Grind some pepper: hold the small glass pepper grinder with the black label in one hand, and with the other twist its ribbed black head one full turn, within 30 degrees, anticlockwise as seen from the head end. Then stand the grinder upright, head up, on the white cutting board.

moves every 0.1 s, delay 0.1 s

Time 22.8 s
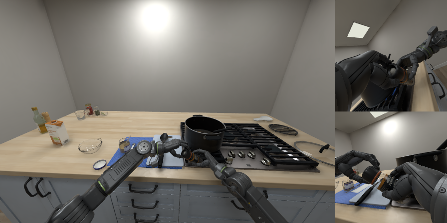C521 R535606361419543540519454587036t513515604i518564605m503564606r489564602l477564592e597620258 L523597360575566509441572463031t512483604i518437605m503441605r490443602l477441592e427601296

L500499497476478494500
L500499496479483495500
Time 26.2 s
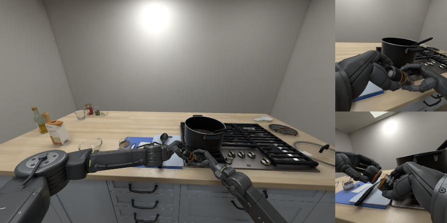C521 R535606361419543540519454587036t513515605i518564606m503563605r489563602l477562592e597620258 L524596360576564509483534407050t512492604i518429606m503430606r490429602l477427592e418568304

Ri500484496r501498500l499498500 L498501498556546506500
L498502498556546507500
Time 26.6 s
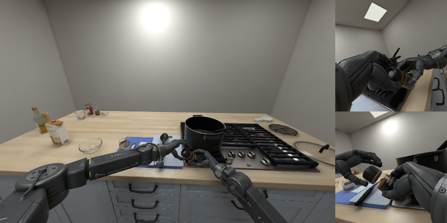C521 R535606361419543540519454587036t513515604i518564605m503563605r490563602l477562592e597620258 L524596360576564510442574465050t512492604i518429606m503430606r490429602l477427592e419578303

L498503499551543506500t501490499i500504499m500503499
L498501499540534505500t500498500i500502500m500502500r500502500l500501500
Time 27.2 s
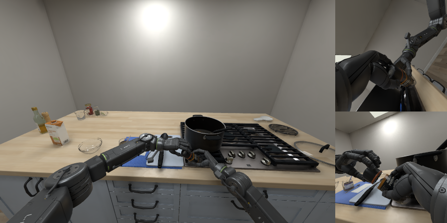C521 R535606361419543540519454587036t513515604i518564605m503563605r490563602l477562592e596620258 L523597359576564510437571532042t513488604i518433605m503433605r490432602l477430591e431579306

Lt500496500l500507501
Lt500495500i500505500m500505500r500505500l500507501
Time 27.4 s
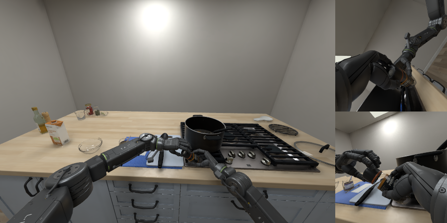C521 R535606361419543540519454587036t513515604i518564605m503563605r490563602l477562592e597620258 L523597360576564510437571532037t513486604i518436605m503436605r490435602l477434591e431579306

Lt500499500i499500500m499500500r500506500l500506500
Lt501488498i499505499m500502499
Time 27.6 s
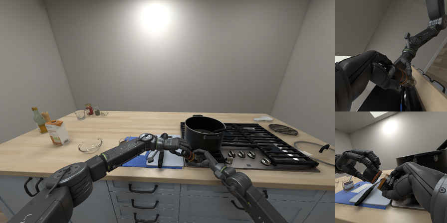C521 R535606361419543540519454587036t513515604i518564605m503563605r490563602l477562592e596620258 L523597360576564510437571532036t513486605i518437605m503437605r490438602l477438592e431579306

Lt502477494i499511498m500505498
Lt502470491i500516497m501508498
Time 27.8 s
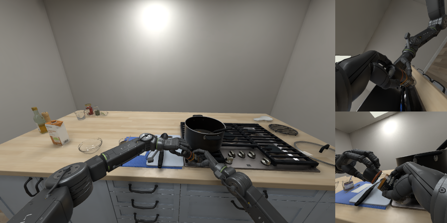C521 R535606361419543540519454587036t513515604i518564605m503563605r490563602l477562592e596620258 L523597360576564510437571532035t513484604i517437605m503437605r490441602l477440592e431579306

Lt502476493i500514497
L500499499492493499500t501481495i500513497r500502500l500501500
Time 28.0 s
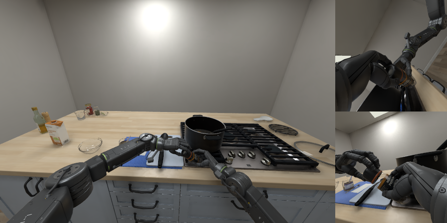C521 R535606361419543540519454587036t513515604i518564605m503563605r490563602l477562592e596620258 L523597360576564510437571532033t513482604i518437605m503436605r490441602l477440591e431579306

Rt500531489m501493498r499497500l501497500 L500499499478482497500
L500499499463469495500
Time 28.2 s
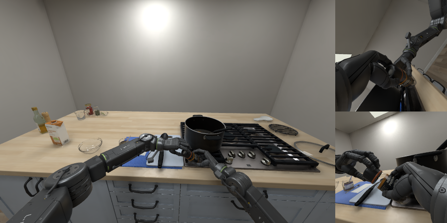C521 R535606361419543540519454587036t513515604i518564605m503564605r490563602l477562592e596620258 L523597360576564510436572526033t513483604i518437605m504437605r490442602l477441591e431579306

L499499498453461493500t501479494
L499498498448456492500t501475493i499514497m500508498
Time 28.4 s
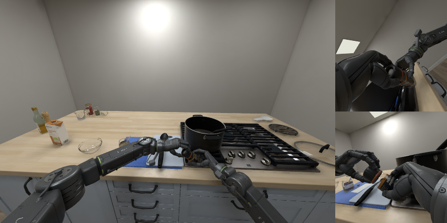C521 R535606361419543540519455587036t513516604i518565605m503564605r489563602l477562592e596620258 L523597360576564509436576498033t513483604i518437605m504437605r490443602l477441591e426580304

L499498498446454492500t502473492i499515497m500509498
L500499499445454492500t503471490i499516496
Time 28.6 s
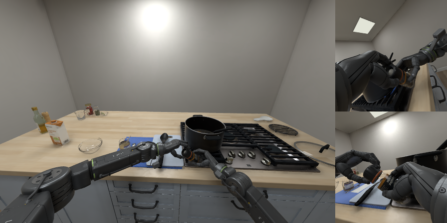C521 R535606361419543540519455587036t513516604i518565605m503564605r489563602l477562592e597620258 L524597360576564509444572459033t512483604i518438605m504437605r490443602l477441591e420579303

L499500499445454493500
L499501499445454494500
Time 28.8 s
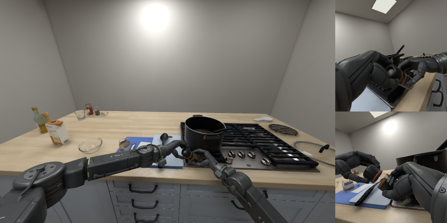C521 R535606361419543540519455587036t513516604i518565605m503564605r489563602l477562592e597620258 L524596360577563509463556426033t512483604i518438605m503437605r490443602l477441591e417574302

L498501499444453494500
L499501499444454495500e529462511
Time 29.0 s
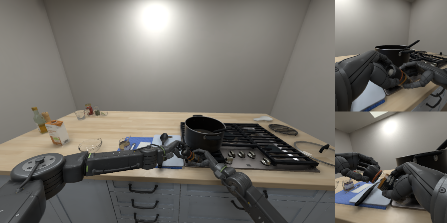C521 R535606361419543540519455587036t514516604i518565605m503564605r489563602l477562592e597620258 L523596360578563509487530405033t512483604i518438605m503437605r490443602l477441591e418567303

L499501498444454495500
Ri500482496l500498500 L500499498444454495500
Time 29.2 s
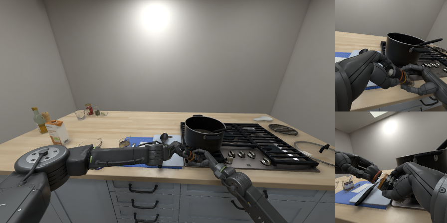C521 R535606361419543540519455587036t514516604i518565605m503564605r489563602l478562592e596620258 L523597360577563510514498401033t512482604i518437605m503437605r490443602l477441591e421562305

L501499497444454494500
L501498497446456494500e541490509
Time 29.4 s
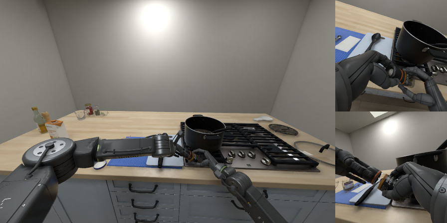C521 R535605361419543540519455587036t513516604i518564605m504564605r489563602l478563592e596620258 L523597360577563511544460419033t512482604i518437605m503437605r490443602l477441591e430556307

L501499497448459494500e539487506
L501498497459467495500e532484503
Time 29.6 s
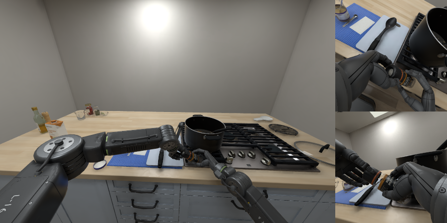C521 R535606361419543540519454587036t512515604i518564605m504564605r489563602l478563592e596620258 L523597360576564511556442440033t512482604i518437605m503437605r490443602l477441591e433555308

Ri499484497l499498500 L501497497475480497500t503473491i499517496m500510497
L501497498
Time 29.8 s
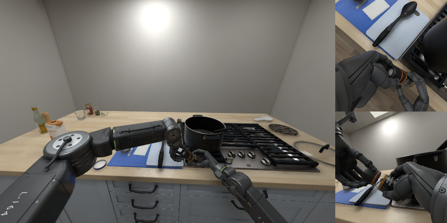C521 R535606361419543540519454587036t511515604i518563605m504564605r489563602l478563592e596620258 L523597360576564510563430467033t513482604i518437605m503437605r490443602l477441591e438553309

hold
hold
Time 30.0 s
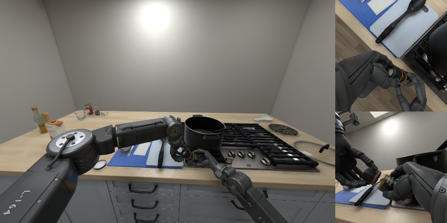C521 R535606361419543540519454587036t511515604i517564606m504564605r489563602l477564592e596620258 L523597360576564510564428474033t513482604i518437605m503437605r490443602l477441591e441551309

hold
Rt502524494i500488498m500495499
Rt500508499i500496500m500498500r500499500l500499500
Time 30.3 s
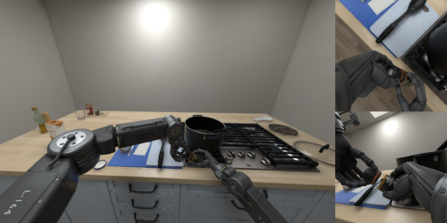C521 R535606361419543540519454587036t511515604i517564606m504564605r489563602l477564592e597620258 L523597360576564510564428474033t513482604i518437605m503437605r490443602l477441591e441551309

R498500499t500499500i500501500m500501500r500501500l500501500 L499499498500500499500
Rt500499500i500501500r500502500l500502500
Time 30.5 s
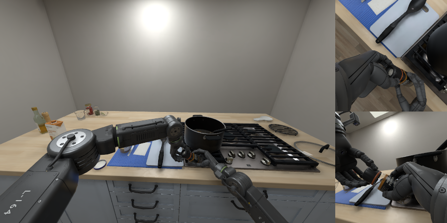C521 R535606361419543540519454587038t512513604i517564606m504564605r489564603l477564592e597620258 L523597360576564510564428474033t513482604i518437605m503437605r490443602l477441591e441551309

Rt500499500i500502500m500502500r500503500l500503500
Rt500498500i500502500m500503500r500503500l500503500
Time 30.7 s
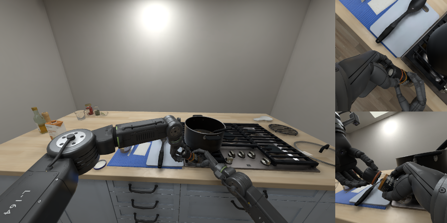C521 R535606361419543540519454587040t512513604i517565606m504565605r489565603l477565592e596620258 L523597360576564510564428474033t513482604i518437605m503437605r490443602l477441591e441551309

Rt500495500i500505500m500505500r500504500l500505500 Lt502480495i499513497m501508498
Ri500503500m500503500 Lt502481495
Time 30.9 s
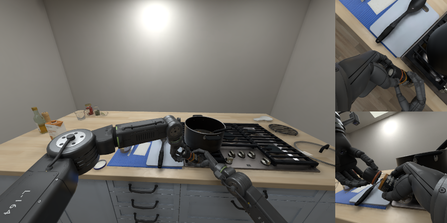C521 R534606361419543540519454587044t512511604i517567606m504568605r489567603l477568592e596620258 L523597360576564510564428474033t513482604i518437605m503437605r490443602l477441591e441551309

R500498498l500504500
R505495496t501494500i500506500m500506500r500507500l500507499 Li499512498
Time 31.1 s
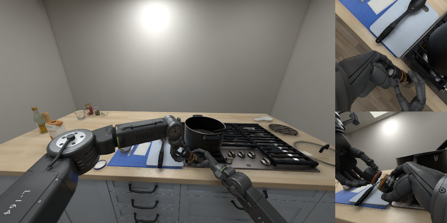C521 R534606361419543540519454587048t512508604i517569606m504569605r489569602l477570592e596620258 L523597360576564510564428474033t513483604i518437605m504437605r490443602l477441591e441551309

R512491493t501492500i500510500m500510500r500510500l500509498 L499498499
R524483488 L496496502501501502500e503493499
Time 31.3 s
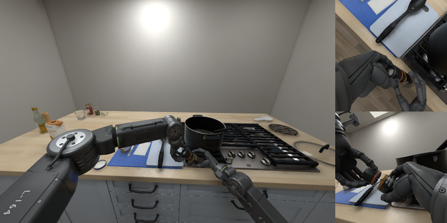C521 R535605360419543540519454587054t512505604i517572606m504572605r489573603l477575591e597620258 L523597360576564510564428474033t513483604i518437605m504437605r490443602l477441591e441551309

R533475484 L493493506503503505500e505487498
R538467483 L488489512505506510500e509481497
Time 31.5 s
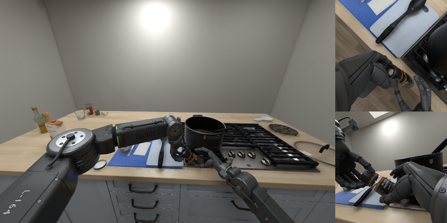C521 R541601358419543540519454587065t513501604i517579606m503578605r489579603l477579590e603616255 L522596360575565509565429473033t513483604i518437605m504437605r490443602l477441591e441549308

R536463485 L484485517507509514500t502478494i499514497e513477496
R529466489 L482483521508511517500t502475492i499516496m500509497e518476495
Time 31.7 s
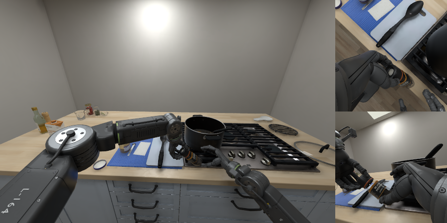C521 R546597356419543540519454587066t513500604i517579606m503579605r489579603l477580590e606614254 L521595362572569509568433469033t513483604i518437606m504437605r490443602l477441591e442548308

R520473492 L482484523509512518500t502472491i499517496m500510497e520480495
R510484495 L483487522509512518500e522481495
